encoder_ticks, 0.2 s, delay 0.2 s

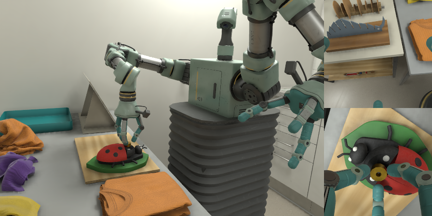R joints 105 16 -105 105 -106 91 -116, 443 -16 102, 0 0 -100, 100 -9 0, 30, tips 0 -22 146, 20 12 146, -20 12 146. L joints 150 13 94 135 -63 -97 -10, 309 499 269, 79 -2 -62, 18 -95 26, 142, tips 0 82 147, 71 -41 147, -71 -41 147. Torso joints 288. Base. Camera 761 832 444, -46 -85 -24, -88 47 3
3244,2225,859,3238,847,3087,730,30,0,-22,146,20,12,146,-20,12,146,3759,2200,3118,3580,1330,945,1937,142,0,82,147,71,-41,147,-71,-41,147,288,0,0,2048

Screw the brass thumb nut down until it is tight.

3253,2225,862,3242,850,3091,725,31,0,-23,146,20,12,146,-20,12,146,3759,2200,3118,3581,1330,945,1937,142,0,82,147,71,-41,147,-71,-41,147,288,0,0,2048
